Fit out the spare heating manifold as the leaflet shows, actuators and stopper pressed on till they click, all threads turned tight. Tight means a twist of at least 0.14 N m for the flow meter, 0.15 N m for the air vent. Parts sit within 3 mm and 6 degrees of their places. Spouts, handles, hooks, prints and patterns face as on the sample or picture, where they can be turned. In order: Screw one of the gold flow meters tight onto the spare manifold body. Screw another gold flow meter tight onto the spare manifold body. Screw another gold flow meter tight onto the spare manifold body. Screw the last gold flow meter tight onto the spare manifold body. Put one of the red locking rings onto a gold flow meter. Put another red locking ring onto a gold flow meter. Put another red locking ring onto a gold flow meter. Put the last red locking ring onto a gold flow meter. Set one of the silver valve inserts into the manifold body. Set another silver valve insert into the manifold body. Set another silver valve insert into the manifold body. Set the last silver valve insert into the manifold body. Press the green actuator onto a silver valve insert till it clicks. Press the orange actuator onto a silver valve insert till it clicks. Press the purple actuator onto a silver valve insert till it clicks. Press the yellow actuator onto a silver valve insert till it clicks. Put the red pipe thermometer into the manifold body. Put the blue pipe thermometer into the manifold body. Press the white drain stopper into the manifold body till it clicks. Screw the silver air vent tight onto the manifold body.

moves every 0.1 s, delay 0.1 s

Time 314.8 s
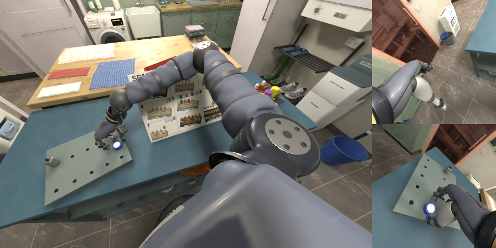C552 R424619314500600500408500460047t515516624i523578625m507578625r490540565l479539559e517549354 L359573175500600500596500473096t515512623i521394624m504394625r487393622l472396602e446520118 E455552

R500504500t500505500i500496500m500495500
R500501500t500504500i500496500m500495500
R501501500t500504500i500496500m500495500
Rt500504500i500496500m500495500
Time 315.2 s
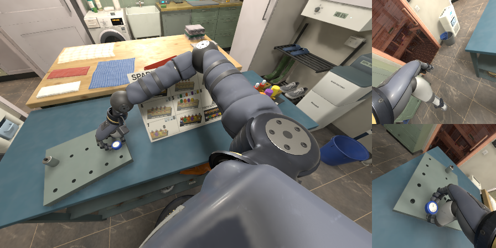C552 R424620314500600500408500460036t515521624i523572625m507572625r490540565l479539559e516548354 L359571175500600500596500473096t515512623i521394624m504394625r487393622l472396602e446520118 E455552

Rt500499500i500496500m500501500
R500501500t500505499i500499500m500497499
Rt501514497i499495499m499493498r500501498l500500498
R500499500t501516497i499494499m499492498r500500497l501500497
R500492500t501516497i499493499m500492498
